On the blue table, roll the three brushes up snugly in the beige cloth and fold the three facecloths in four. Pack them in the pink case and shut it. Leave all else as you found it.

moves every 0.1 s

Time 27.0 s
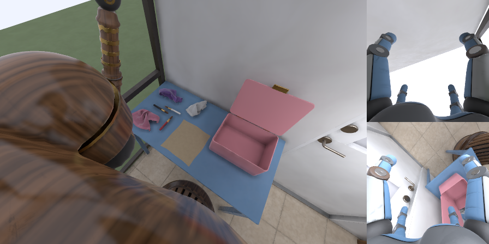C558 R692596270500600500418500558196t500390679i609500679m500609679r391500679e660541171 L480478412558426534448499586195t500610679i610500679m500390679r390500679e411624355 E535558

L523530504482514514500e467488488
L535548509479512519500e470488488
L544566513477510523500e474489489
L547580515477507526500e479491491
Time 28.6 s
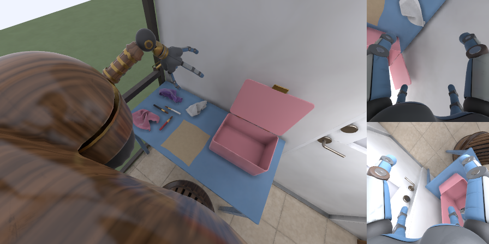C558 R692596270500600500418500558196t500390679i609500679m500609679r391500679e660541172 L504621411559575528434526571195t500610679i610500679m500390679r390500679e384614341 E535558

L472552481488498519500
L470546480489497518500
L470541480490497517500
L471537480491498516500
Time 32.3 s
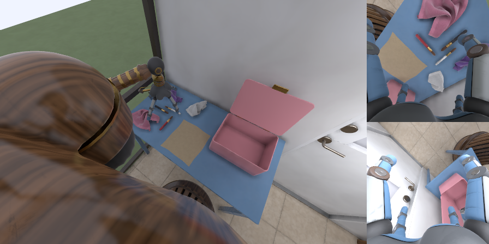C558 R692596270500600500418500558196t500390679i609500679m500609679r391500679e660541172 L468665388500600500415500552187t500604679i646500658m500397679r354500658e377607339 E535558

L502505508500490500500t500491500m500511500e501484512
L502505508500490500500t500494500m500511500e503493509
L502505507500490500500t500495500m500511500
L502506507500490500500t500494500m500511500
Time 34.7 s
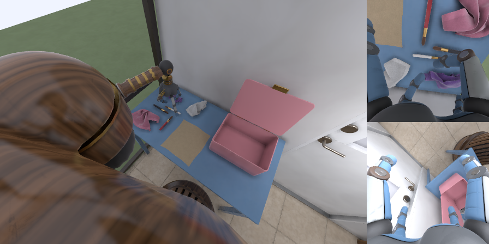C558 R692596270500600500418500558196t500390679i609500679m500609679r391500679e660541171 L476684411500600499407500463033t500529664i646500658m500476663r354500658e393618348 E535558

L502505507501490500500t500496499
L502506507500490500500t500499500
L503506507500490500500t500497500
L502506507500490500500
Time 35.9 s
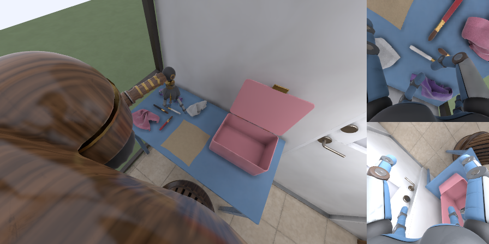C558 R692596270500600500418500558196t500390679i609500679m500609679r391500679e660541171 L478699416500600499433499426027t500523663i646500658m500476663r354500658e402629345 E535558

L499514500501490500500
L499514499500490500500
L500512499500491499500
L500507500501495500500
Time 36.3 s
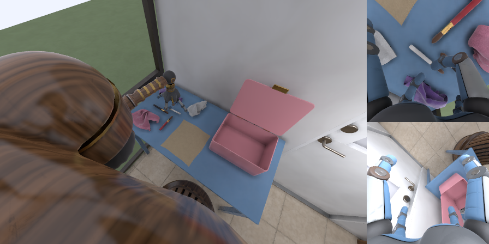C558 R692596270500600500418500558196t500390679i609500679m500609679r391500679e660541171 L478705417500600499445499416027t500523663i646500658m500476663r354500658e404633342 E535558

hold
L499498499500500500500
hold
L499499499
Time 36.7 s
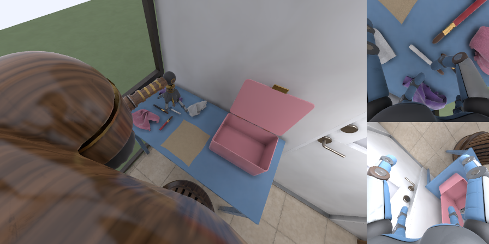C558 R692596270500600500418500558196t500390679i609500679m500609679r391500679e660541171 L478706417500600500446500416027t500523663i646500658m500476663r354500658e405633342 E535558

L499505499
L500511499
L500513498
L500513498
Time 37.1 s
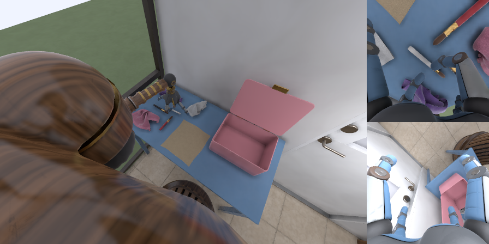C558 R692596270500600500418500558196t500390679i609500679m500609679r391500679e660541171 L478710416500600499446499416027t500523663i646500658m500476663r354500658e406635341 E535558

L500512498
L500512498
L499513498e504503500
L499512499e503502500
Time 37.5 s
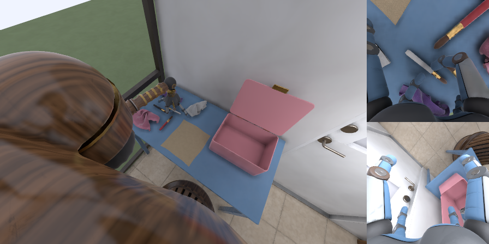C558 R692596270500600500418500558196t500390679i609500679m500609679r391500679e660541171 L478717416500600499446499416027t500523663i646500658m500476663r354500658e407637340 E535558

L499506499
L500501499
hold
hold
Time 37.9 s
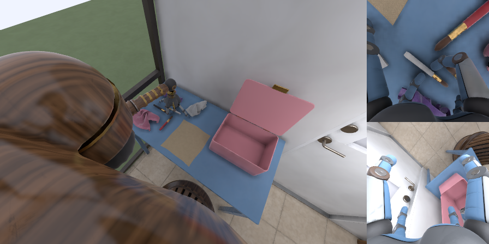C558 R692596270500600500418500558196t500390679i609500679m500609679r391500679e660541171 L479719416500600499446499416027t500523663i646500658m500476663r354500658e407637340 E535558

L499502500
L499505500
L499503499
hold
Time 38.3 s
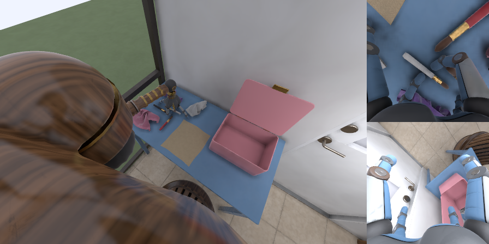C558 R692596270500600500418500558196t500390679i609500679m500609679r391500679e660541171 L478720416500600499446499416027t500523663i646500658m500476663r354500658e408638340 E535558

hold
L499500499
L499501500
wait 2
Lt500497500m500502500
L499499499t500495500m500505500
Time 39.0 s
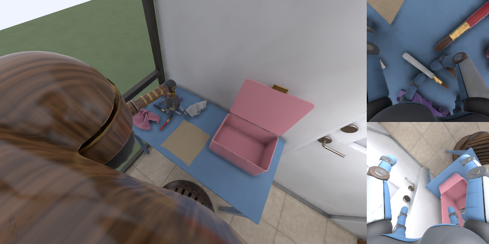C558 R692596270500600500418500558196t500390679i609500679m500609679r391500679e660541172 L478721416500600500446500416025t500522663i646500658m500477662r354500658e408638340 E535558

hold
Lt500495500m500505500
Lt500495500m500505500
Lt500495500
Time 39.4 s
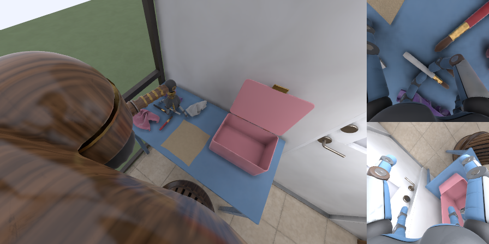C558 R692596270500600500418500558196t500390679i609500679m500609679r391500679e660541171 L478721416500600500446500416014t500516663i646500658m500482662r354500658e408638340 E535558

Lt500500499m500501500
Lt500499498i497500502m500503497r503500502
Lt500498497i492500506m500505496r508500506
Lt500497498i492500506r508500506
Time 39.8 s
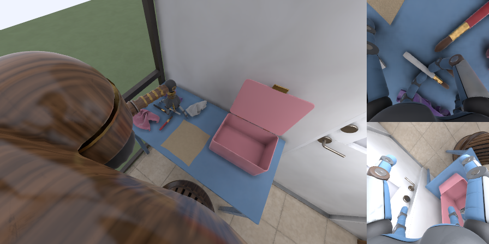C558 R692596270500600500418500558196t500390679i609500679m500609679r391500679e660541171 L478721416500600500446500416012t500515662i643500659m500484662r357500659e408638340 E535558

Li492500506m500504498r508500506
Li493500505r508500505
Li492500505r508500505
Li492500505r507500505
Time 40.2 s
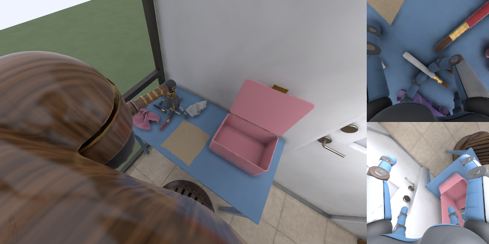C558 R692596270500600500418500558196t500390679i609500679m500609679r391500679e660541172 L478720416500600500446500416011t500515662i636500665m500484662r365500665e408638340 E535558

hold
hold
L499496500r507500505
L499492500
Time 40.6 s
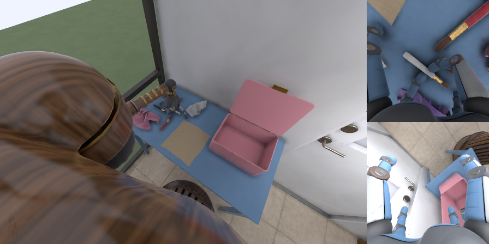C558 R692596270500600500418500558196t500390679i609500679m500609679r391500679e660541172 L478719416500600500446500416011t500515662i631500668m500484662r368500668e407637340 E535558

L499491500i495500504r508500505
L499490499i496500503r508500505
L499489499i495500503r507500504
L499489499i493500504
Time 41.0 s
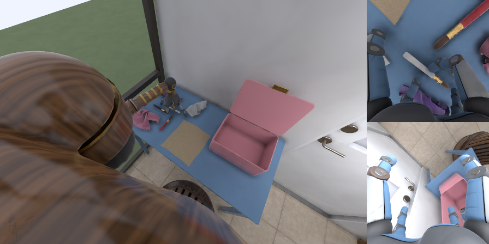C558 R692596270500600500418500558196t500390679i609500679m500609679r391500679e660541171 L478716416500600500446500416011t500515662i627500671m500484662r377500673e407637340 E535558

L500489500
L500489498
L503488487
L506486475e494503491
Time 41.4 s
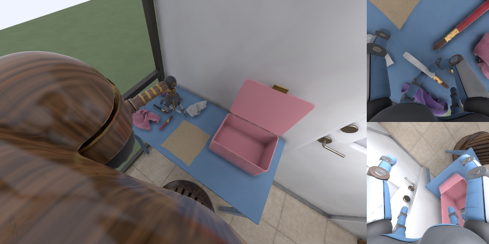C558 R692596270500600500418500558196t500390679i609500679m500609679r391500679e660541171 L480711412500600500446500416011t500515662i621500674m500484662r378500674e405636339 E535558

L508485469e494504489
L507485470500501500500e495505489
L508486470e497506490
L508486470e498505491
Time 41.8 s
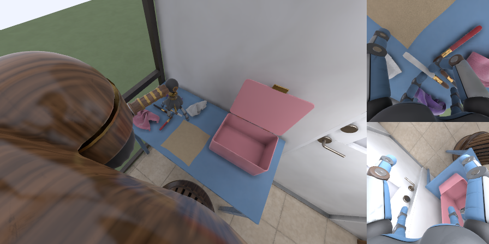C558 R692596270500600500418500558196t500390679i609500679m500609679r391500679e660541172 L483705399500600501446501416011t500515662i621500674m500484662r378500674e402639334 E535558

L508486469
L508488469499501500500
L508494466e492496498
L508500463499501500500e488491501
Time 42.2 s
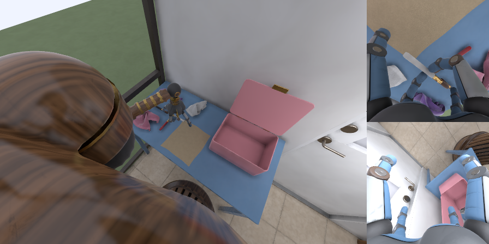C558 R692596270500600500418500558196t500390679i609500679m500609679r391500679e660541172 L487701386500600500445500417011t500515662i621500674m500484662r378500674e399639330 E535558

L507502462e487489503
L508503462e490490503
L509503462499501500500e491488507
L509503462e494491506
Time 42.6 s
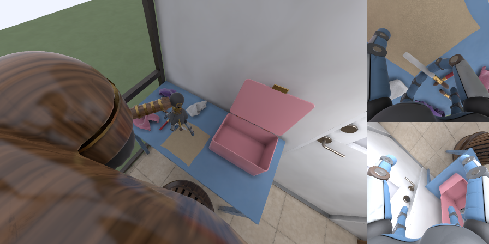C558 R692596270500600500418500558196t500390679i609500679m500609679r391500679e660541172 L491703367500600501444500417011t500515662i621500674m500484662r378500674e394634331 E535558

L508503462499501500500e498500498
L508502462e499499501
L508502461499501499500e499493508
L508502462e502498504
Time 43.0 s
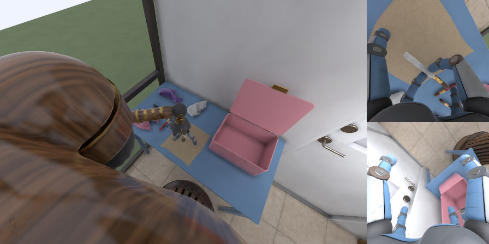C558 R692596270500600500418500558196t500390679i609500679m500609679r391500679e660541172 L495705351500600500443500418011t500515662i621500674m500484662r378500674e392632332 E535558

L509502462499501500500
L508502464499501500500
L504501478
hold
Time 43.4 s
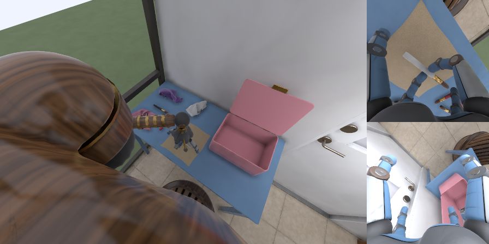C558 R692596270500600500418500558196t500390679i609500679m500609679r391500679e660541172 L498706339500600500442500418011t500515662i621500674m500484662r379500674e394635331 E535558

hold
hold
L499499500
L499500499
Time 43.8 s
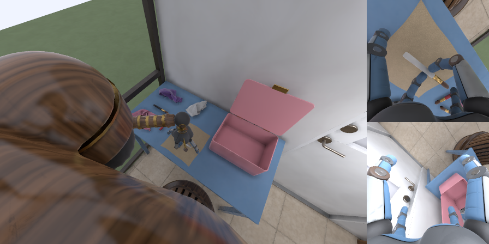C558 R692596270500600500418500558196t500390679i609500679m500609679r391500679e660541172 L498706339500600500442500418011t500515662i621500674m500484662r379500674e394635331 E535558

L500505498
L500511496
L501514495
L501514495
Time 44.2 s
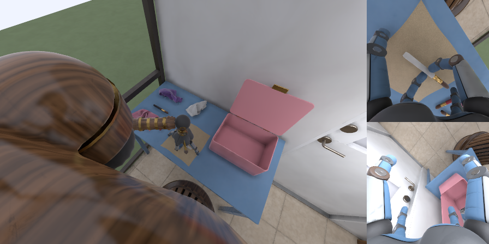C558 R692596270500600500418500558196t500390679i609500679m500609679r391500679e660541172 L499711337500600499442500418011t500515662i621500674m500484662r379500674e395636330 E535558

L500513495
L500512495
L500507498
hold
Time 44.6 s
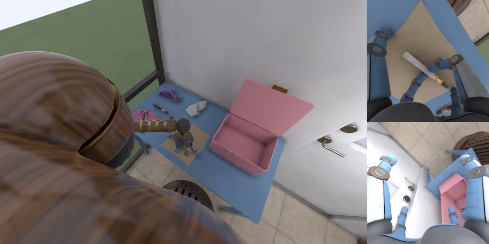C558 R692596270500600500418500558196t500390679i609500679m500609679r391500679e660541172 L499716336500600500442500418011t500515662i621500674m500484662r379500674e395637329 E535558

hold
hold
L499501499t500496498m500507495
L499504499t500493496i499500501m500510493r501500501
Li497500502r503500502
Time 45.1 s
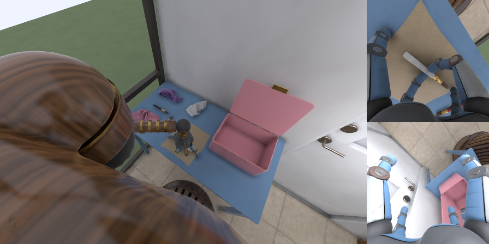C558 R692596270500600500418500558196t500390679i609500679m500609679r391500679e660541172 L499717336500600500442500418010t500514662i621500675m500485662r379500675e395637329 E535558

Li496500502m500510493r504500502
Li496500502m500510494
L499499500i497500501r503500501
Lm500509494r503500501
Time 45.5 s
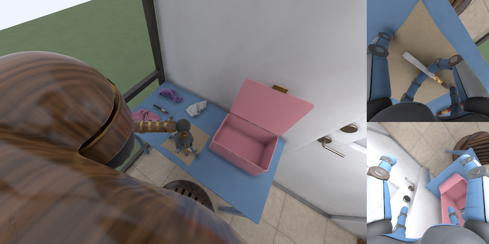C558 R692596270500600500418500558196t500390679i609500679m500609679r391500679e660541172 L499717336500600500442500418010t500514662i617500676m500485662r383500676e395637329 E535558

Lm500509494
Lt500495496
Lm500508495
Lt500495497
Li499500501
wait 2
Lt500496497i502500499m500507496r499500499
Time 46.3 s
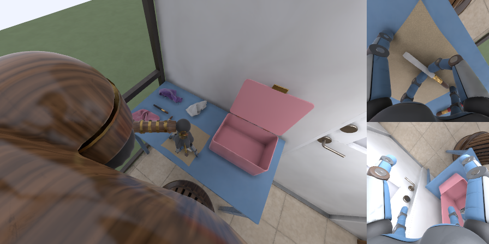C558 R692596270500600500418500558196t500390679i609500679m500609679r391500679e660541172 L499717336500600500442500418010t500514663i617500677m500485662r383500676e395637329 E535558

L499499500t500498499i506500497m500503498r487500493
Lt500502500i518500490m500499500r479500488
Lt500503500i521500487m500499500r482500489
Li516500489m500499500r485500489
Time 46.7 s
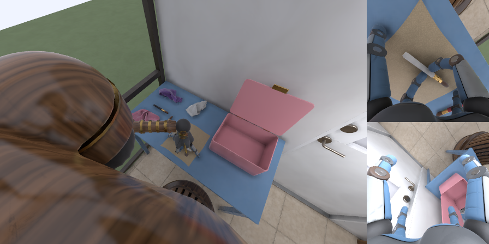C558 R692596270500600500418500558196t500390679i609500679m500609679r391500679e660541172 L499717336500600500442500418014t500517663i633500668m500483663r365500666e395637329 E535558

Li512500490r489500491
Li509500493r493500494
hold
hold
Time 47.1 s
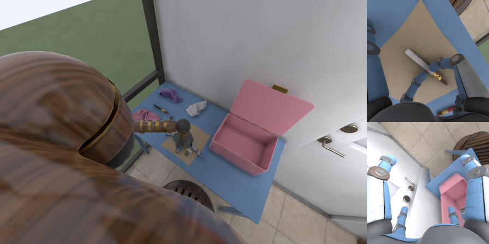C558 R692596270500600500418500558196t500390679i609500679m500609679r391500679e660541172 L499717336500600500442500418015t500517663i645500659m500483663r355500658e395637329 E535558

L499501500
L499503500
L499504499
L499504499
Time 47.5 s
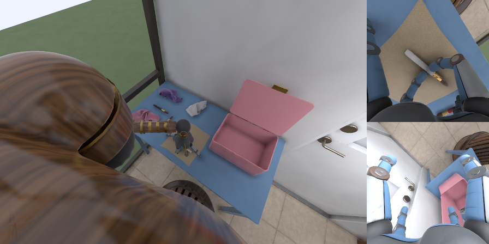C558 R692596270500600500418500558196t500390679i609500679m500609679r391500679e660541172 L499719336500600500442500419015t500517663i646500657m500483663r354500657e396638329 E535558

L498502500
hold
hold
hold
Lt500506500m500494500
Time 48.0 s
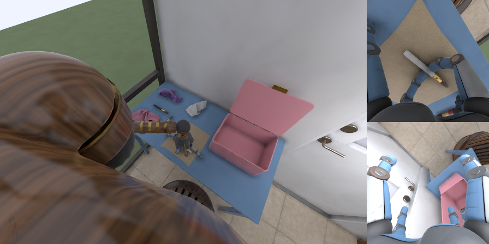C558 R692596270500600500418500558196t500390679i609500679m500609679r391500679e660541172 L499720336500600500442500418015t500518663i646500657m500483663r354500657e395638329 E535558

L499498500m500493500
hold
hold
L499498500
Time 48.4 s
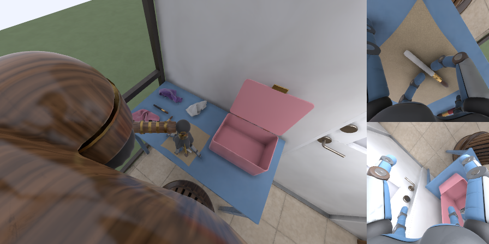C558 R692596270500600500418500558196t500390679i609500679m500609679r391500679e660541172 L499719336500600500442500418028t500523663i646500657m500476663r354500657e395638329 E535558

L499496500
L499491499
L499485499
L499481500
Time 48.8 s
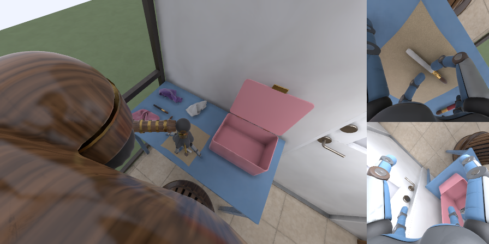C558 R692596270500600500418500558196t500390679i609500679m500609679r391500679e660541172 L499715336500600500442500418028t500523663i646500657m500476663r354500657e395637329 E535558

L499480500
L499481500
L499481500
L499485499
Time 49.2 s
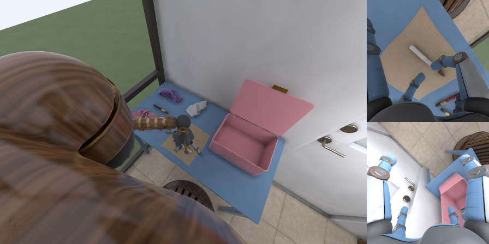C558 R692596270500600500418500558196t500390679i609500679m500609679r391500679e660541172 L499707336500600500442500419028t500523663i646500657m500476663r354500657e395636331 E535558

L499492500
hold
hold
hold
L494496507500508500500
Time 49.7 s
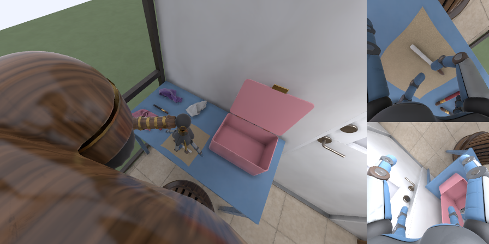C558 R692596270500600500418500558196t500390679i609500679m500609679r391500679e660541172 L499706336500600500442500418028t500523663i646500657m500476663r354500657e395635331 E535558

L489494514500515500500e491483513
L486493517500517500500e489479514
L487493517500517500500
L487493517500517500500
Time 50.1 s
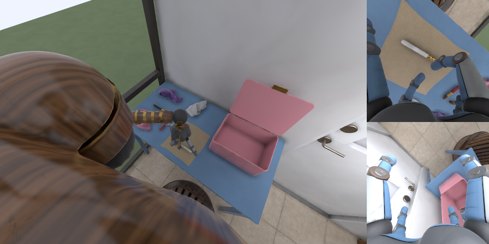C558 R692596270500600500418500558196t500390679i609500679m500609679r391500679e660541172 L495704343500600500424500435028t500523663i646500657m500476663r354500657e391626337 E535558

L487493517500517499500
L487493517500517499500
L487493517500517500500
L487493517500517500500
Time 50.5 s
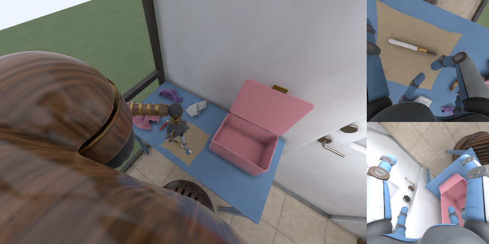C558 R692596270500600500418500558196t500390679i609500679m500609679r391500679e660541172 L489701350500600500409500458028t500523663i646500657m500476663r354500657e386615344 E535558

L487493516500517500500
L487493516500517500500
L486494517500517500500
L485497518500517500500
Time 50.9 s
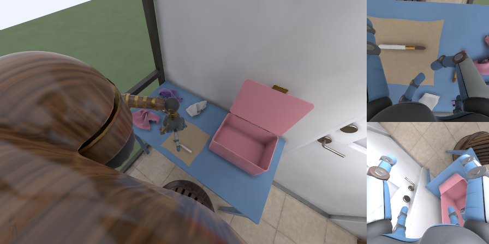C558 R692596270500600500418500558196t500390679i609500679m500609679r391500679e660541172 L484699358500600500401500483028t500523663i646500657m500476663r354500657e383603348 E535558

L485499519500517500500
L485500519500517500500
L485501519500517500500
L484501519500517500500
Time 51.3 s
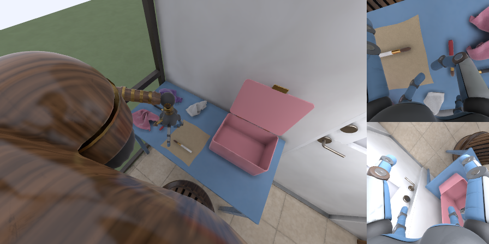C558 R692596270500600500418500558196t500390679i609500679m500609679r391500679e660541172 L478699366499600499401499510028t500523663i646500657m500476663r354500657e381593351 E535558

L484500519500517500500
L485500518500517499500
L485501519500517499500
L484500519500517500500
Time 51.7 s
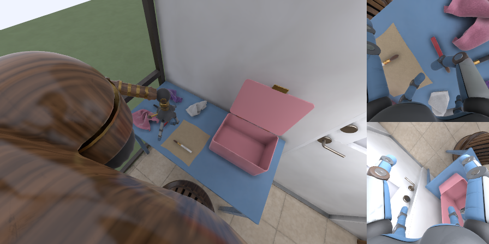C558 R692596270500600500418500558196t500390679i609500679m500609679r391500679e660541172 L471700375500600499407500536028t500523663i646500657m500476663r354500657e379585353 E535558

L485500518501517500500
L486503517501516500500
L487508515500513500500
L492520509500508500500
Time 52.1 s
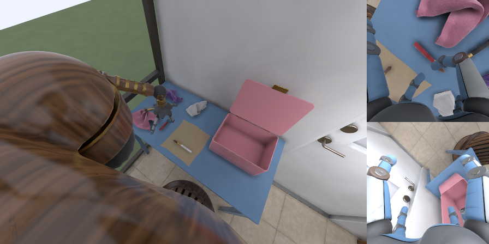C558 R692596270500600500418500558196t500390679i609500679m500609679r391500679e660541172 L465703383500600499418500558028t500523663i646500657m500476663r354500657e379579355 E535558

L497529502
L499520499
hold
hold
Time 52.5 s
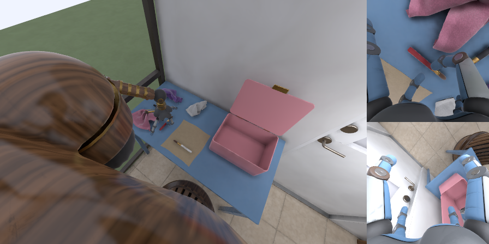C558 R692596270500600500418500558196t500390679i609500679m500609679r391500679e660541171 L465711383500600499420500560028t500523663i646500657m500476663r354500657e381584355 E535558

hold
L500503499
L500508500
L499510500
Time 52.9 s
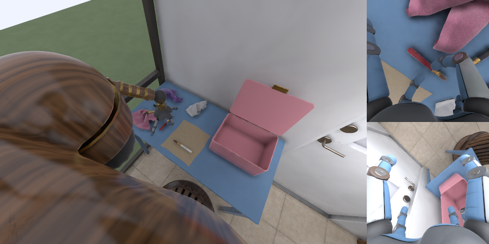C558 R692596270500600500418500558196t500390679i609500679m500609679r391500679e660541172 L465713384500600500420500560028t500523663i646500657m500476663r354500657e381586355 E535558

L499509499
L499509499
L499510499
L499510499
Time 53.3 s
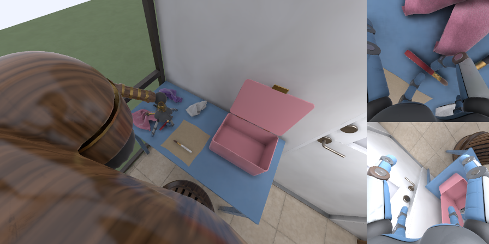C558 R692596270500600500418500558196t500390679i609500679m500609679r391500679e660541171 L464718384500600500420500559028t500523663i646500657m500476663r354500657e382589355 E535558

L500508499
L500504500
hold
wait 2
Lt500495500m500505500
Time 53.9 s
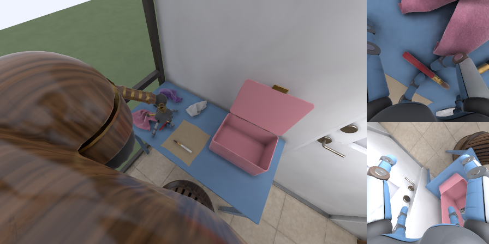C558 R692596270500600500418500558196t500390679i609500679m500609679r391500679e660541172 L465721384500600500420500560028t500523663i646500657m500476663r354500657e383591355 E535558

hold
Lt500495500m500505500
Lt500495500m500505500
Lt500495500m500505500
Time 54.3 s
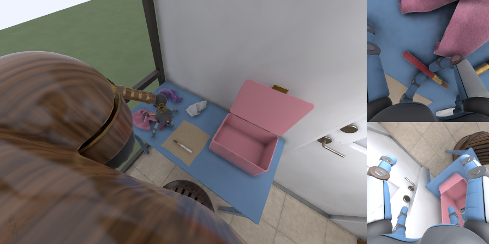C558 R692596270500600500418500558196t500390679i609500679m500609679r391500679e660541172 L465721384500600500420500560016t500517663i646500657m500482663r354500657e383591355 E535558

Lt500498500m500502500
L499499499t500499498i498500501m500503497r501500501
Lt500497497i494500505m500505496r507500506
Lt500497497i492500506
